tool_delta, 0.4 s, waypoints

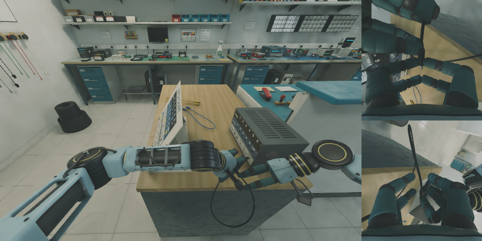R 219 409 209, -76 65 3, -62 -69 -37, 23, tips 19 -20 131, 19 19 131, -19 19 131, -19 -20 131. L 194 420 269, 63 71 32, -64 71 -30, 5, tips 19 10 109, 19 -11 109, -19 -6 107, -19 6 107. Base. Camera 1351, 0 60 80, 100 0 0

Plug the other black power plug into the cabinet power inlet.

R500500505500500500499t500503500i500498500m500498500r500502500 L500500500500500500495t500497498i500505497m500503498r500497498 B500500500
